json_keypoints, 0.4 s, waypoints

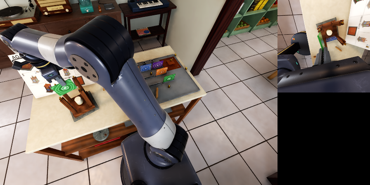R 450 348 309, 2 -4 -100, 97 25 1, 4. Base. Camera 7 132 757, 52 -18 -84, -33 -94 0
{"arm": {"points": [448.5, 353.1, 428.5, 438.7, 345.3, 308.5, 462.2, 351.3, 308.6]}, "base": [0.0, 0.0, 0.000]}

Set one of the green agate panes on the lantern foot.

{"arm": {"points": [451.6, 345.4, 289.0, 441.3, 342.3, 169.1, 461.0, 347.4, 169.0]}, "base": [0.0, 0.1, 0.000]}
